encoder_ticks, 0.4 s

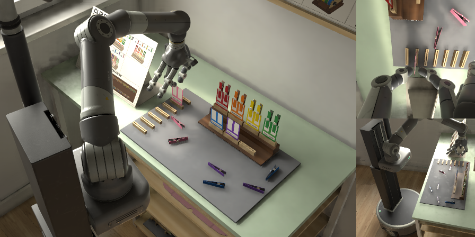R joints -71 57 -53 80 25 78 157, 561 407 142, 0 0 -100, -98 -20 0, 12, tips 0 -19 176, 30 125 157, 0 17 178, -30 125 157. Torso joints 731. Base. Camera -231 -852 1361, 38 61 -69, 84 -54 0
1244,2692,1440,2960,2329,2941,3836,12,0,-19,176,30,125,157,0,17,178,-30,125,157,731,0,0,2048

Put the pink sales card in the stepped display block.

1253,2704,1451,2960,2344,2928,3827,12,0,-18,176,30,125,157,0,17,178,-30,125,157,731,0,0,2048
